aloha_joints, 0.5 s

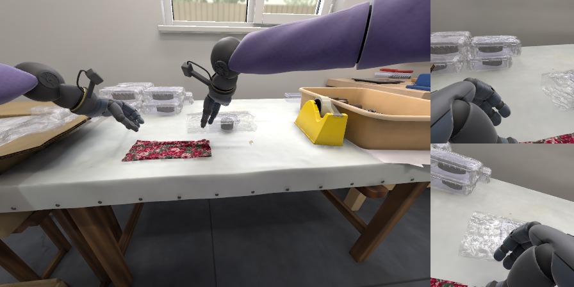R joints 89 8 -89 57 50 -57 88, 718 -26 828, 7 35 -93, 94 -35 -6, 28, tips 17 18 105, 26 62 107, 7 62 107. L joints 74 32 -66 63 75 -38 42, 723 182 821, 5 -62 -78, -99 -11 3, 28, tips 16 -19 106, 26 -62 106, 7 -62 106. Torso joints 246. Head -6 27. Camera 263 -8 989, 88 -9 -47, -10 -100 0
[1.283, 0.560, -1.153, 1.097, 1.315, -0.656, 0.735, 0.34, 0.016, -0.019, 0.106, 0.026, -0.062, 0.106, 0.007, -0.062, 0.106, 1.552, 0.134, -1.557, 0.989, 0.878, -0.987, 1.541, 0.34, 0.017, 0.018, 0.105, 0.026, 0.062, 0.107, 0.007, 0.062, 0.107, 0.246, -0.098, 0.480]

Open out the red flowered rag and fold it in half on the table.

[1.303, 0.572, -1.148, 1.128, 1.301, -0.685, 0.766, 0.37, 0.016, -0.018, 0.106, 0.026, -0.063, 0.106, 0.007, -0.063, 0.106, 1.574, 0.144, -1.539, 1.012, 0.893, -1.018, 1.531, 0.36, 0.017, 0.017, 0.105, 0.026, 0.062, 0.107, 0.007, 0.062, 0.107, 0.246, -0.098, 0.479]
